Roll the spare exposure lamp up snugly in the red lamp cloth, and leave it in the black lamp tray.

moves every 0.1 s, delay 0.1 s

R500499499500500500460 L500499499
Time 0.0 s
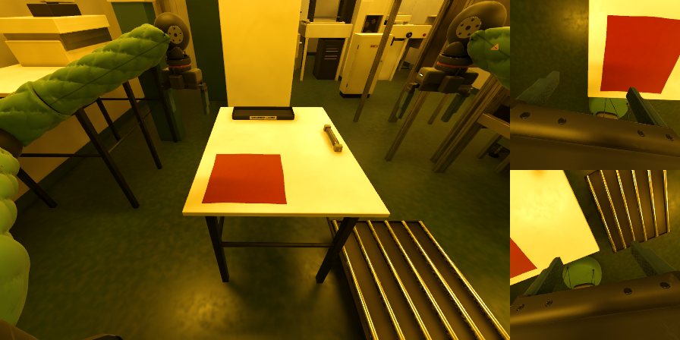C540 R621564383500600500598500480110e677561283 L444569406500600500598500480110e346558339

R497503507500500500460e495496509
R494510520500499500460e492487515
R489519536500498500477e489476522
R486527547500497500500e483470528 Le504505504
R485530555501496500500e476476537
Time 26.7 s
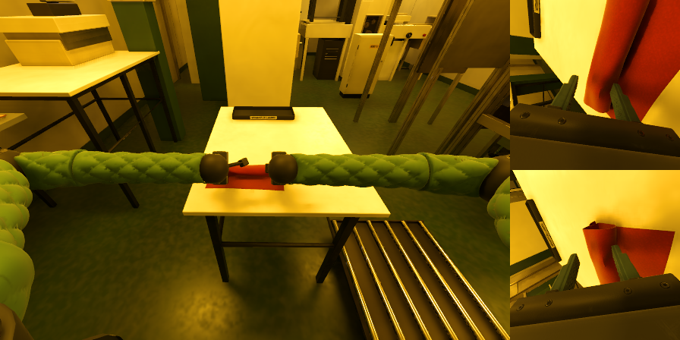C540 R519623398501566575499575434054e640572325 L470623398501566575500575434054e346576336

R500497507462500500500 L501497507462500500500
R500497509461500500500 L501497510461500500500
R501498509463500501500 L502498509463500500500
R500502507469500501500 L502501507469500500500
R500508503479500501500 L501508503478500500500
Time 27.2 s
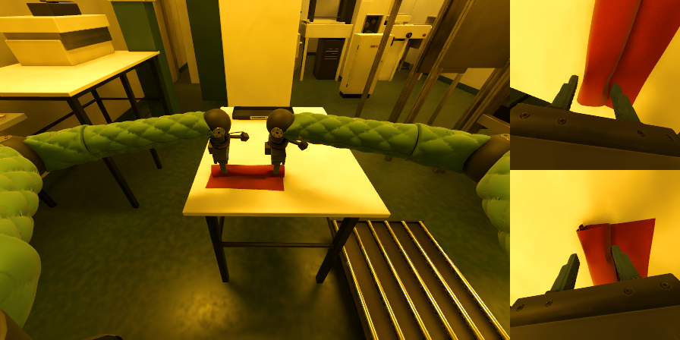C541 R519622400501598520499520402054e631564332 L470622401500598521499521402054e353571343

R500513501489500500500 L500513501488500500500
R501513499496500500500 L500513499
hold
R501500499
hold
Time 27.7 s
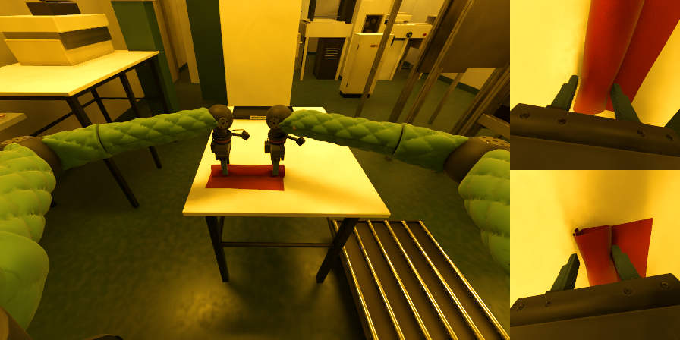C541 R519628401500600500499500400054e626567334 L470628402500600500499500400054e357574346

hold
hold
R501499499500500500460 L501499499500500500460
R501499499500500500460 L501499499500500500460
R501498499500500500460 L501498499500500500460
R500498499500500500490 L500498499500500500490
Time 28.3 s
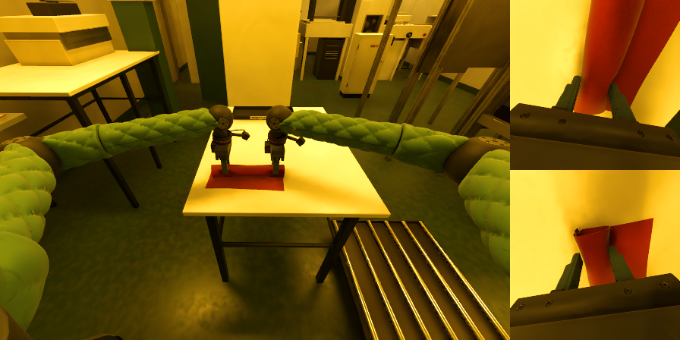C541 R519628401500600500499500400036e626568334 L470628402500600500499500400036e357574346

R500498499502500500490 L500498500502500500490
R500495500510500500490 L501495500510500500490
R501493501520500500500 L501493501520499500500e492496494
R501493501530500500500 L501492501529499500500
R501495502536500500500 L500494502535500500500
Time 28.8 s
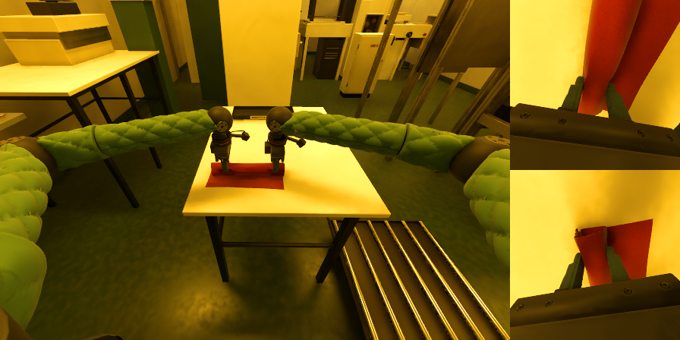C541 R519627402500599513499513401036e629566332 L470627402500599514499514401036e354573344

R501497503538500500500 L500497503538500500500e486507487
R501499503538500499500e510496493 L500499503538500500500e490508490
R501502503537500499500e506500496 L500502503537500500500
R501502502533500500500 L500503502533500499500
R501503500522500500500 L501503501522500499500
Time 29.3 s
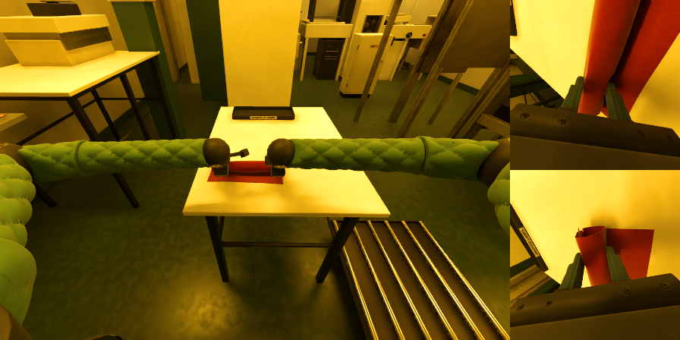C540 R519625404501571570499570429036e637565328 L470626405500571570499570429036e347575338

R501501500510500500500 L501501500510500500500
L501500500
R500499499
hold
R500499499500500500518 L500500499499500500518
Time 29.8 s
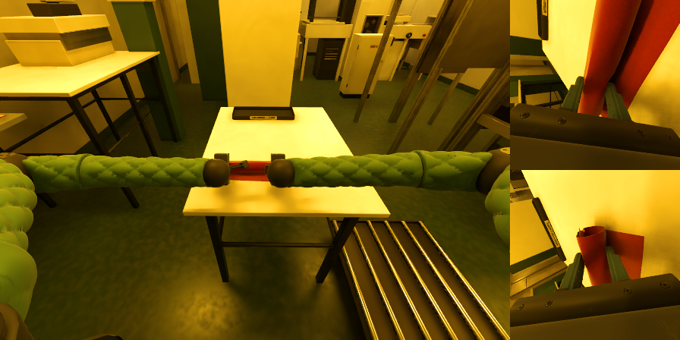C540 R519627405501556583499583444036e638570327 L470626405501555583499583445036e347579337

hold
hold
hold
hold
hold
R501501499e500498501 L501501499
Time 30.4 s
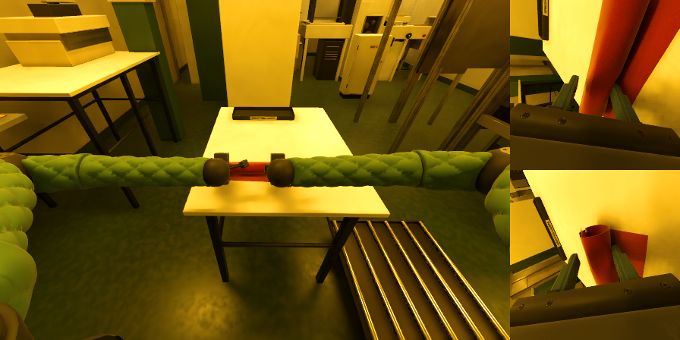C540 R519626405501555583499583445052e638570327 L470626406501555583500583445052e347579337

R501498498 L501497498
R501495494 L501495494
R501493487 L500493487
R501491482495500500500 L500492481496500500500
R501491480485500500500 L500491480485500500500e501486503
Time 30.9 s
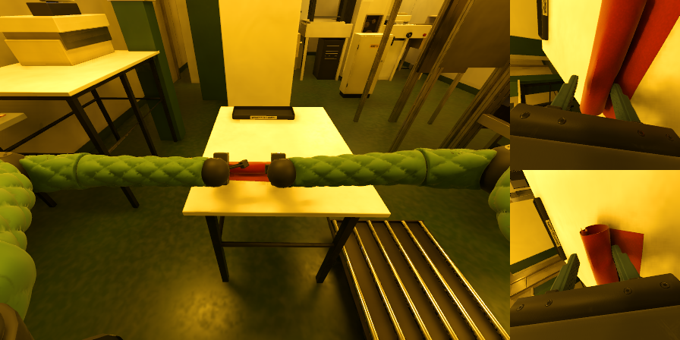C541 R519624401501556583499583444054e638568326 L470624402501556583499583444054e346579336

R500492485474500500500e499487502 L500492485474499501500e503485507
R500495495467500500500e494499505 L500494496467500501500e509488510
R500498504463500500500e488501509 L501498504463500500500
R501498509461500501500e480497514 L501496510461500500500
R500496509463500501500e474498517 L501496509462500500500
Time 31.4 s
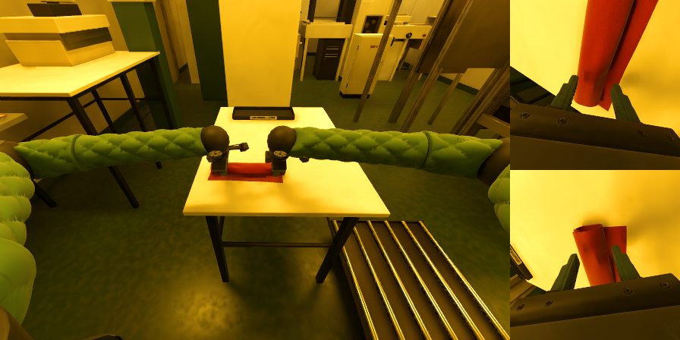C540 R519622398501589545499545411054e637564328 L469622399500589545499545411054e348572339

R500500507466500501500e471504518 L501500508466500500500
R500506504474500501500 L502505505474500500500
R500513502484500500500 L501512502484500500500
R500514500493500500500 L501513500493500500500
R501509498 L500509499
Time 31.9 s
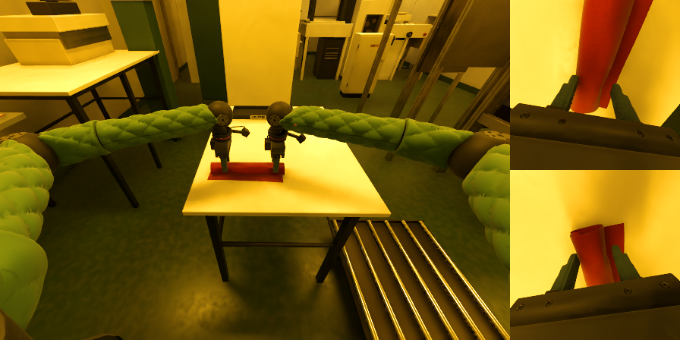C541 R519626401500600500499500400054e627564334 L470625402500600500499500400054e356571346

hold
R501499499
hold
hold
R501499499500500500460 L500499499500500500460
R501499499500500500460 L501499499500500500460
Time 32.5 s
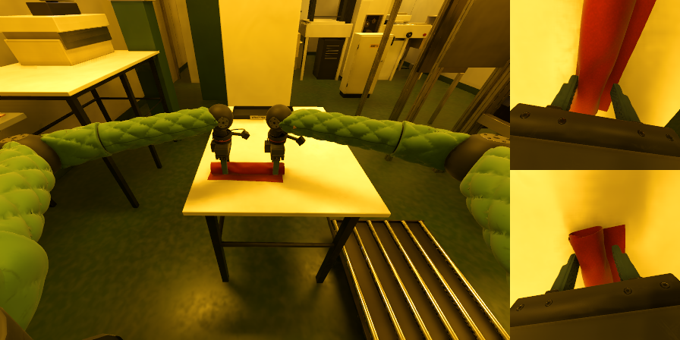C541 R519627401500600500499500400054e626566334 L470627402500600500499500400054e357572346

R501498499500500500460 L501498499500500500460
R500498499500500500490 L501498499500500500490
R500498499501500500490 L500498499501500500490
R500496500507500500490 L500496499507500500490
R500493500516500500490 L501493500516500500500
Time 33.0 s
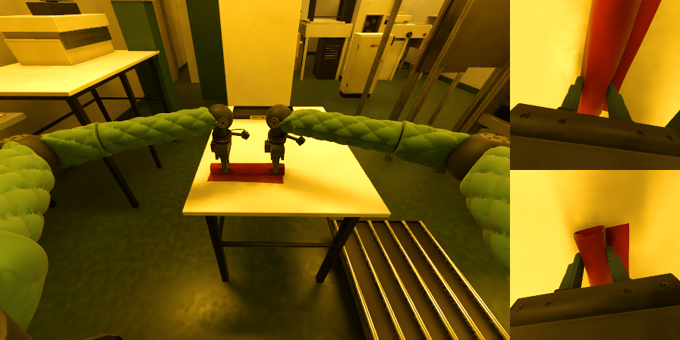C541 R519627401500600501499501400036e626566334 L470627402500600501499501400037e357572346

R501493501526500500500 L501493501526500500500
R501493502534500500500 L501494502534500500500
R501496503538499499500 L500496502537499500500e487506487
R501498503538500499500e511491493 L500497503538500500500e489504489
R501501503538500500500e505479498 L500501504538500500500e495503493
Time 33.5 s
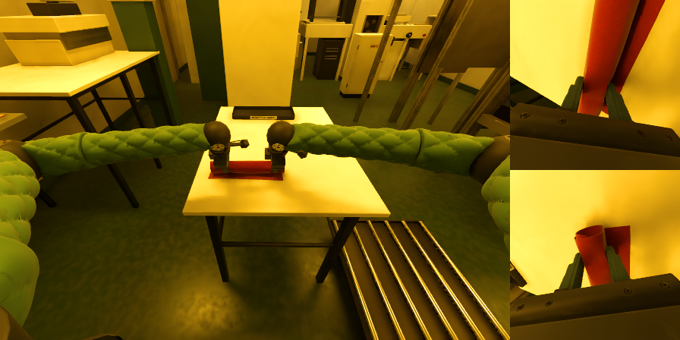C540 R519626403501586551499551414036e634564330 L470625404500586551499551414037e350573340

R501502503535499500500e500492500 L500503503535500500500e497518493
R500502501527499500500 L501502501527500500500
R500502499514500500500 L501502500514500500500
L501500500504500500500
hold
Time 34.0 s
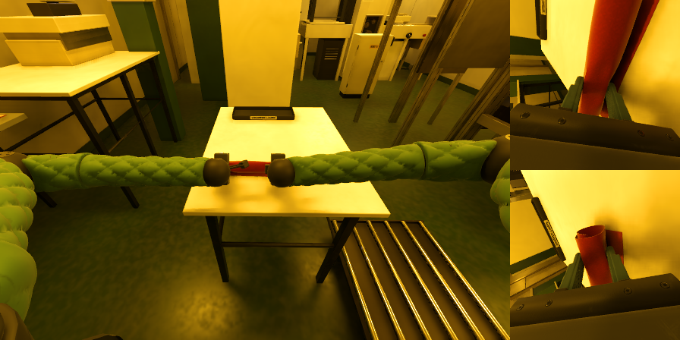C540 R519627404501556583499583444036e637562329 L470627405501556583499583444037e347579337

hold
R500499499500500500518 L501499500500500500518
hold
hold
R501499500 L500503498
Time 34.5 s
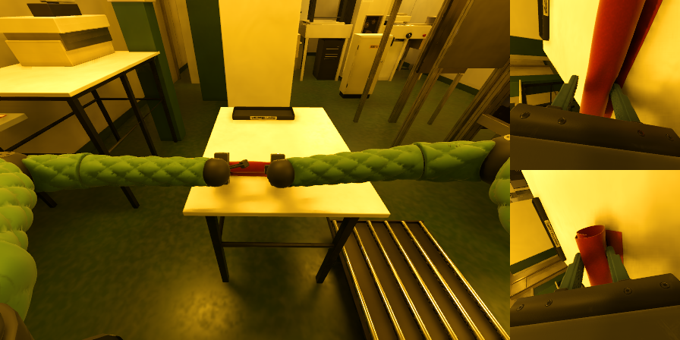C540 R519627405501556583499583444046e636563329 L470626405501555583499583445053e347579337

hold
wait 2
R501499499 L500500498
R501496497 L500496497
R501494490 L500494490
R501492483499500500500 L500493483498500500500
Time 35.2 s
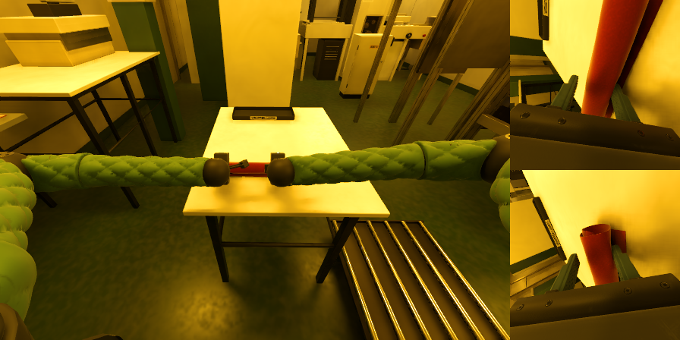C540 R519626404501556583499583444054e636562329 L470625405501556583500583444055e347579337

R501491479490500500500e503486499 L500492479489500500500
R502490481478500500500 L501491481478500500500
R509485490470500500500 L506490488472500500500e509481512
R519479499466500500500 L514490495471500500500
R533469506465500500500 L524490501473500499500
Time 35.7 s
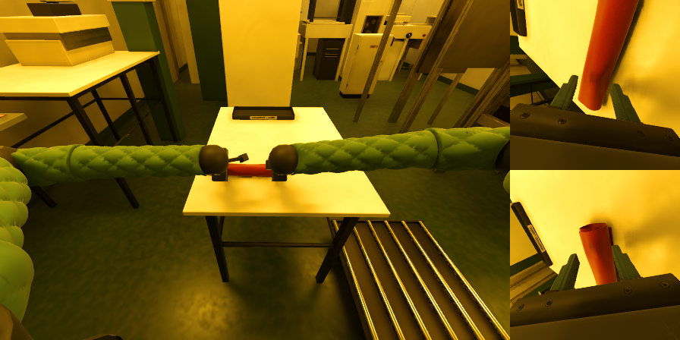C540 R520621397501575566500566425054e639553328 L470622397501574567500567426055e347574338

R543461508465500501500 L531491503476501498500
R550455508467500501500 L535490503480501497500
R553454507471500501500 L538490502485501497500
R547460505477500501500 L535492500490501497500e530502522
R539468503483500500500 L530495499495501497500e527500518
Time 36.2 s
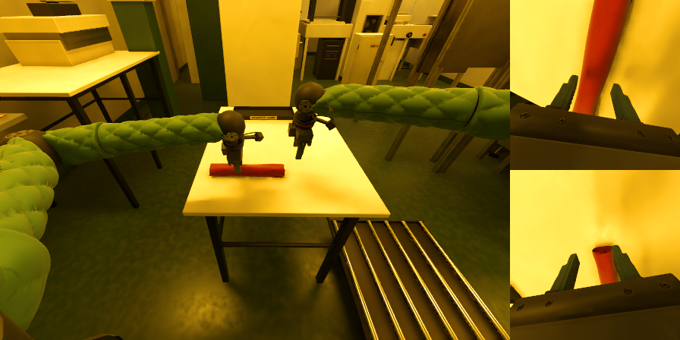C541 R541603400500599515499515401054e645539321 L485618398505594533500534406055e360571349

R521481501491500500500 L518496499e515502510
R508492500
hold
L499499499500500500500
L500499499
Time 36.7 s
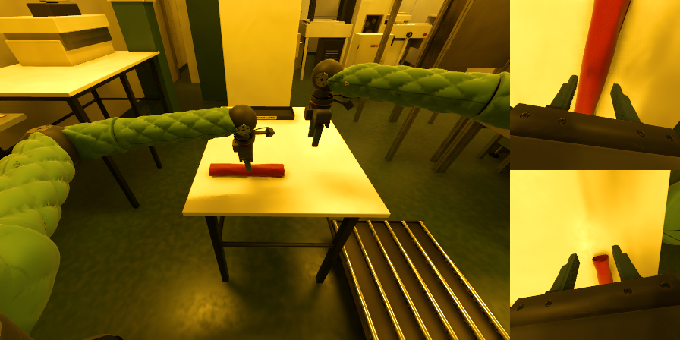C541 R551595401500600500499500400054e647536318 L493617398507595529500529404055e367570354

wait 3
R500499499
hold
hold
R501499499
L501502500500500500510
L502510503
L502518505
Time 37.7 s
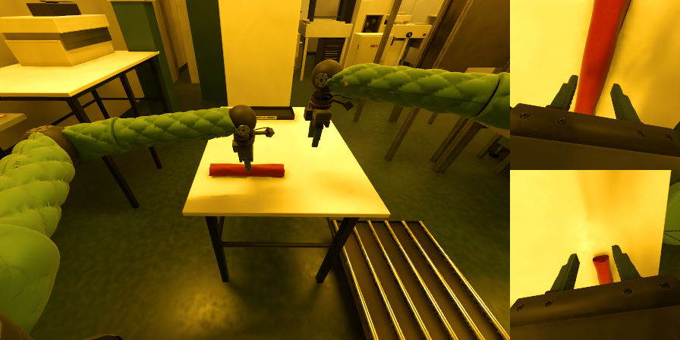C541 R551595401500600500499500400054e647536318 L493618398508595529500529404055e367570354

L502521506
L502520506
L502520506
L502516504
L502508502
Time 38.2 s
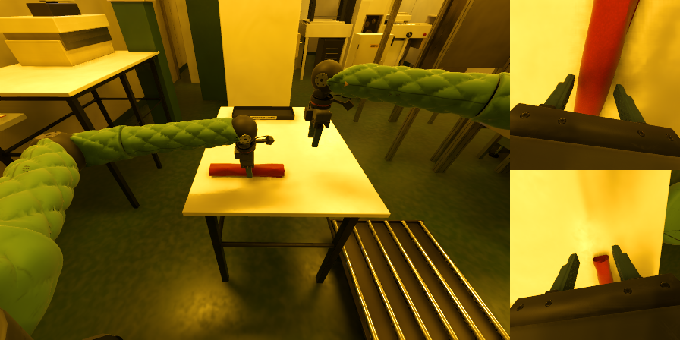C541 R551595401500600500499500400054e647536318 L494628401507596529500529404065e368576354

L501500500
hold
hold
L500499499500500500460
L500499499500500500460
L500499499500500500460
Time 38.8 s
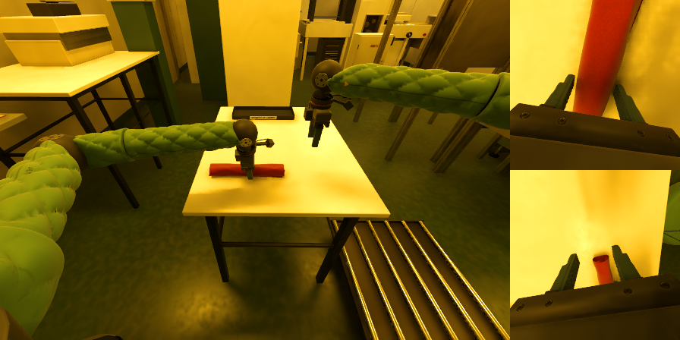C541 R551595401500600500499500400054e647536318 L494630402508596529500529404059e368577354

L501498499501500500490
L501498499501500500490
L501498499500500500490
L500493499500500500490
L500483499
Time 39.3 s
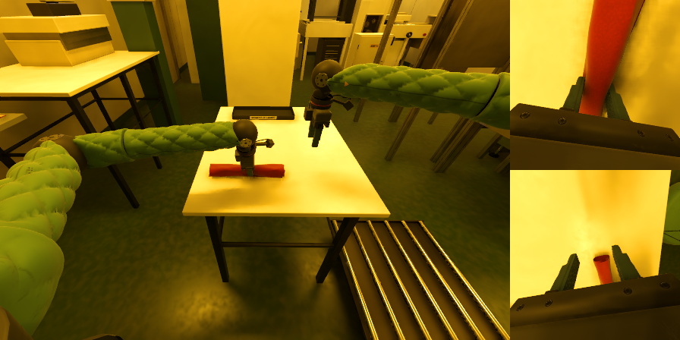C541 R551595401500600500499500400054e647536318 L494630402508595529500529404033e368577354

L500472499e504489504
L501465499e504485505
L501465499e505486505
L501468499e506488505
L501476499
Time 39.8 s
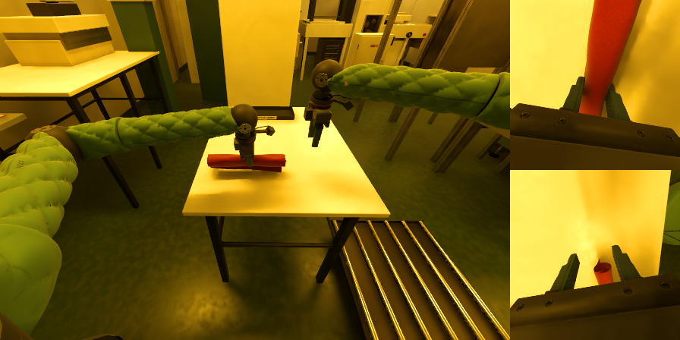C541 R551595401500600500499500400054e647536318 L494616402508595529500529404033e368571355

L501487498
hold
L500499499
hold
hold
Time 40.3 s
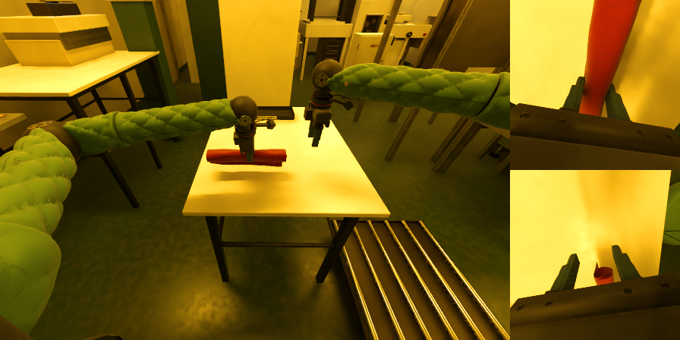C541 R551595401500600500499500400054e647536318 L494612402508595529500529404033e368568355

hold
hold
B501500500
B503500500
B505500500
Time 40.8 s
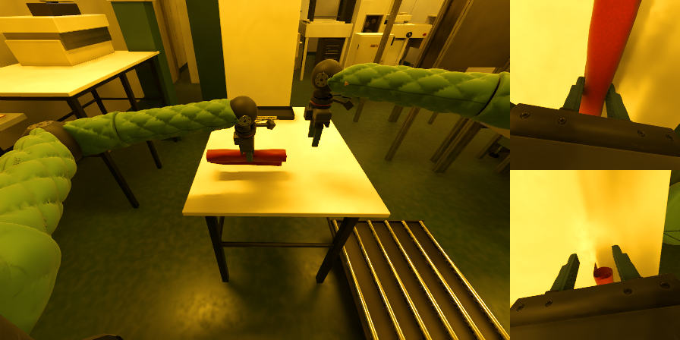C541 R551595401500600500499500400054e647536318 L494612402508595529500529404033e368568355

B506500500
B507500500
B508500500
B509500500
B510500500
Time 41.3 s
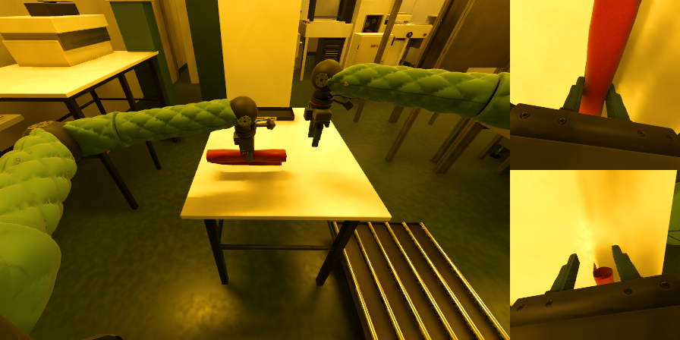C541 R551595401500600500499500400054e647536318 L494612402508595529500529404033e368568355

B511500500
B511500500
B511500500
B511500500
B510500500
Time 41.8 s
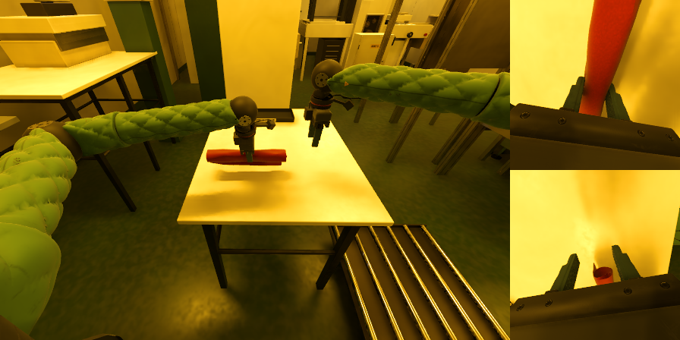C541 R551595401500600500499500400054e647536318 L494612402508595529500529404033e368568354

B509500500
B508500500
B506500500
B505500500
hold
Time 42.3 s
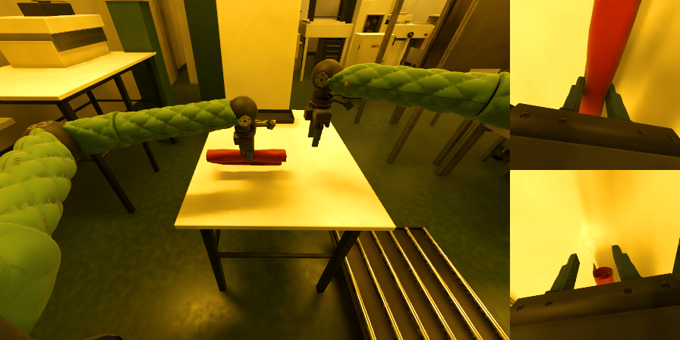C541 R551595401500600500499500400054e647536318 L494612402508595529500529404033e368568355

hold
B501500500
B502500500
B504500500
B506500500
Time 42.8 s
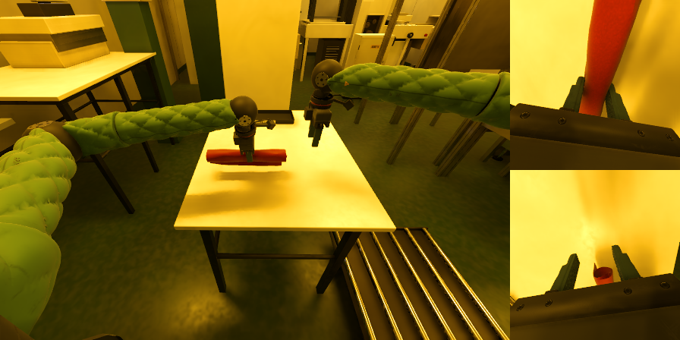C541 R551595401500600500499500400054e647536318 L494612402508595529500529404033e368568355

B507500500
B508500501
B509500501
B510500500
B511500500
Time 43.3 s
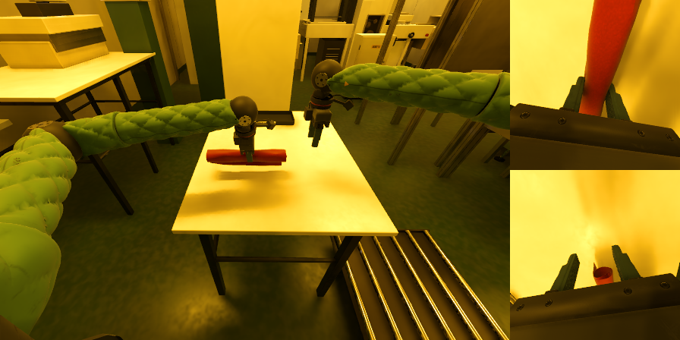C541 R551595401500600500499500400054e647536318 L494612402508595529500529404033e368568355

B511500500
B510500500
B510500500
B510500500
B509500500
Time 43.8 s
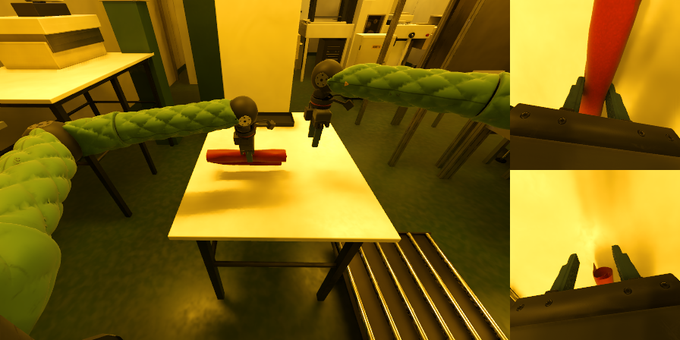C541 R551595401500600500499500400054e647536318 L494612402508595529500529404033e368568355

B508500500
B506500500
B505500500
hold
hold
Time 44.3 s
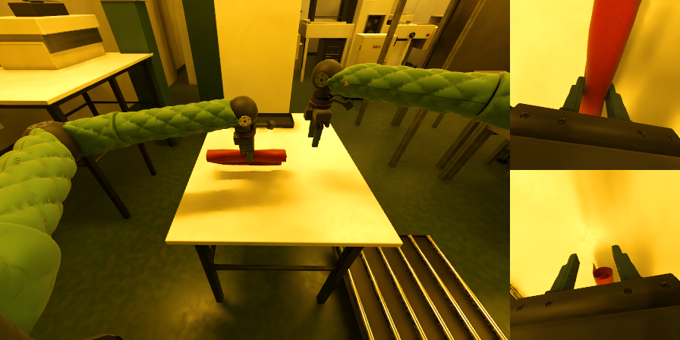C541 R551595401500600500499500400054e647536318 L494612402508595529500529404033e368568355

B501500500
B503500500
B504500500
B505500500
B507500500
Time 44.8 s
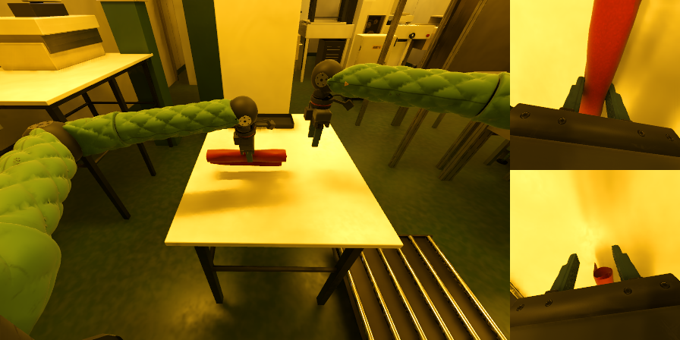C541 R551595402500600500499500400054e647536318 L494612402508595529500529404033e368568355

B509500500
B509500500
B510500500
B511500500
B511500500
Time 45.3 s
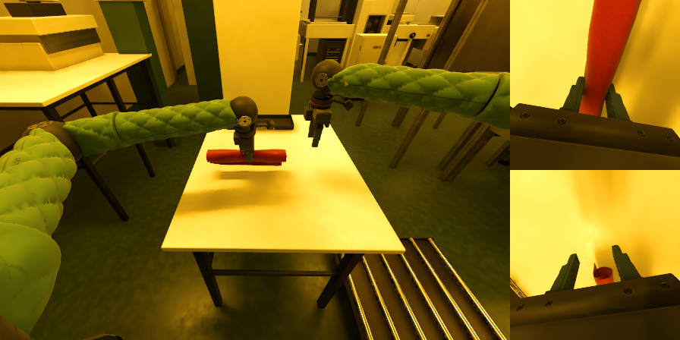C541 R551595401500600500499500400054e647536318 L494612402508595529500529404033e368568355

B510500500
B510500500
B510500500
B509500500
B507500500
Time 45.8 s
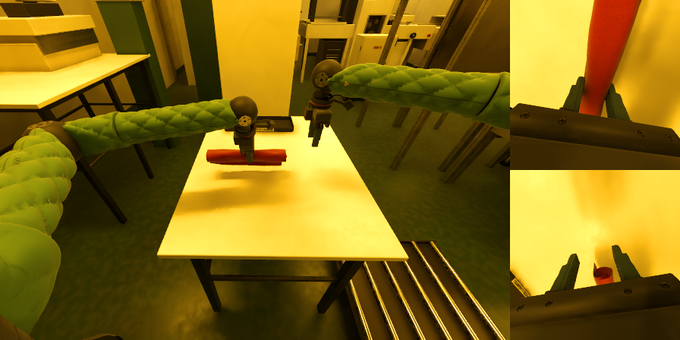C541 R551595401500600500499500400054e647536318 L494612402508595529500529404033e368568355

B506500500
B505500500
hold
hold
B502500500
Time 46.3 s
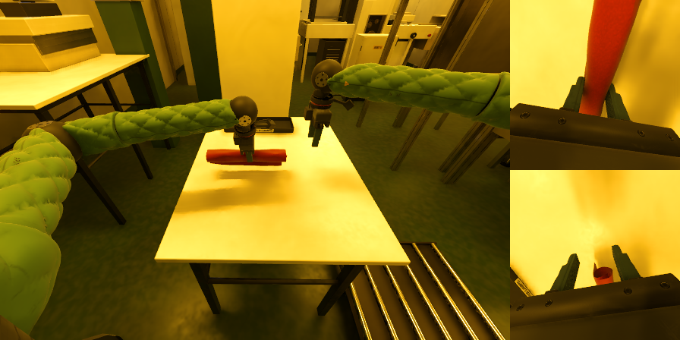C541 R551595401500600500499500400054e647536318 L494612402508595529500529404033e368568355

B504500500
B506500500
B507500500
B509500500
B510500500
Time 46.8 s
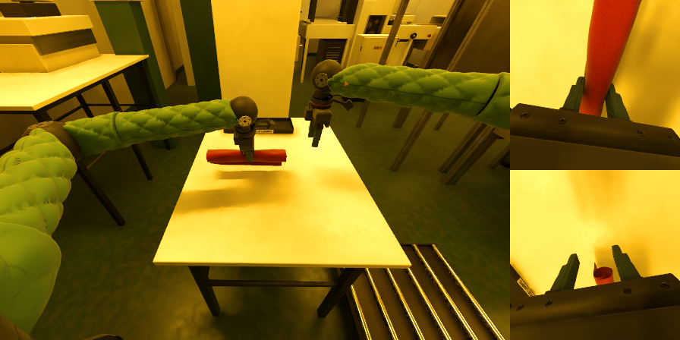C541 R551595402500600500499500400054e647536318 L494613402508595529500529404033e368568355

B510500501
B509500501
B509500500
B508500500
B506500500
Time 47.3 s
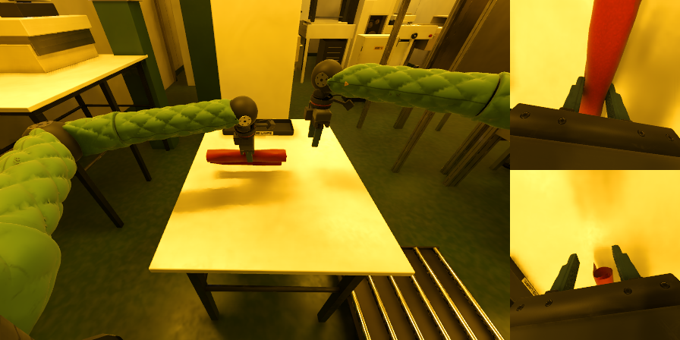C541 R551595401500600500499500400054e647536318 L494612402508595529500529404033e368568355

hold
hold
hold
L502498514
L505499532
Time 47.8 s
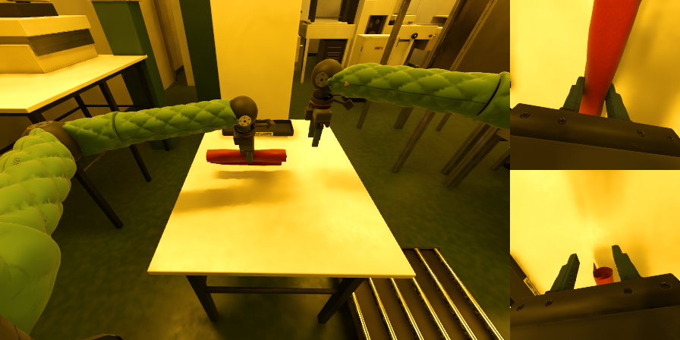C541 R551595401500600500499500400054e647536318 L494612402508595529500529404033e368568355

L507499549
L508498557
L508497561e530500516
L508497563e533498517
L508496562e535498517
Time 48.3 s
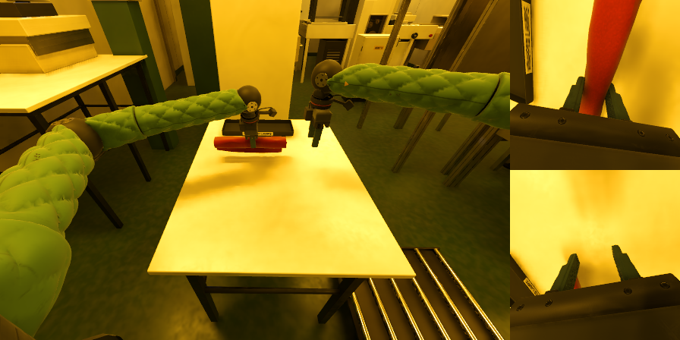C541 R551595401500600500499500400054e647536318 L498613430508596528500528404033e378568360

L509496563e539501517
L508496563e542500517
L508497562
L508497562
L508497559
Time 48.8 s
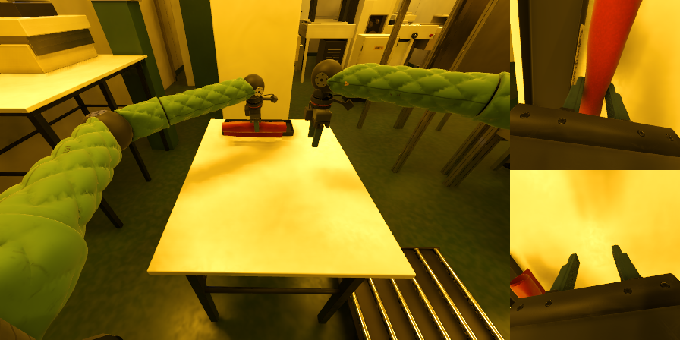C541 R551595401500600500499500400054e647536318 L502613462508596528500528404033e395566368

L506496550
L505496536e542498510
L502496519
hold
hold
